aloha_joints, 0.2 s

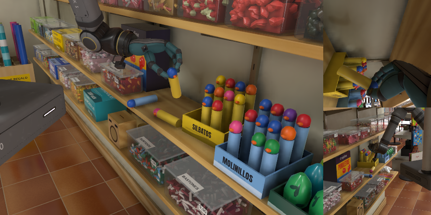R joints -42 34 21 122 69 -82 -69, 418 258 835, 66 -49 -58, 76 43 50, 18, tips 13 21 105, 18 51 105, 3 53 105. Torso joints 439. Camera 528 -386 1025, -18 90 -40, 98 21 2
[-0.735, 0.595, 0.369, 2.134, 1.209, -1.432, -1.207, 0.22, 0.013, 0.021, 0.105, 0.018, 0.051, 0.105, 0.003, 0.053, 0.105, 0.439]

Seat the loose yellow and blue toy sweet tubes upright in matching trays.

[-0.738, 0.589, 0.319, 2.154, 1.099, -1.415, -1.325, 0.04, 0.014, 0.035, 0.101, 0.017, 0.041, 0.102, 0.004, 0.049, 0.104, 0.439]
